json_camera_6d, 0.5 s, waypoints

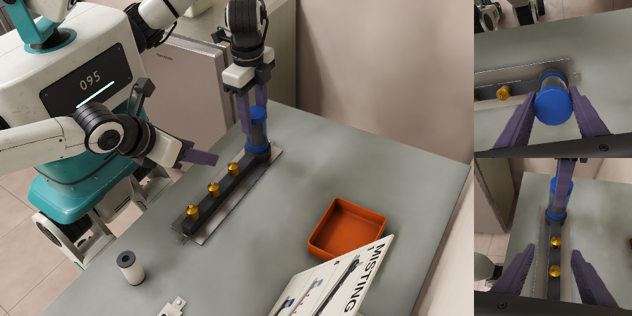R -77 -10 797, 51 13 85, 76 39 -51, 59. L 41 -87 914, 11 71 70, 58 -61 53, 51. Base. Camera 695, -10 -71 -70
{"right": {"position": [-0.077, -0.010, 0.797], "rotation": [0.402, -0.910, -0.097, 0.763, 0.392, -0.514], "gripper": 0.059}, "left": {"position": [0.041, -0.087, 0.914], "rotation": [-0.804, -0.351, 0.480, 0.585, -0.613, 0.531], "gripper": 0.051}, "base": [0.000, 0.000, 0.000]}

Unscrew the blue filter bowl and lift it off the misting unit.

{"right": {"position": [-0.077, -0.010, 0.797], "rotation": [0.402, -0.910, -0.098, 0.763, 0.392, -0.514], "gripper": 0.059}, "left": {"position": [0.041, -0.087, 0.914], "rotation": [-0.911, -0.210, 0.354, 0.397, -0.675, 0.621], "gripper": 0.042}, "base": [0.000, 0.000, 0.000]}
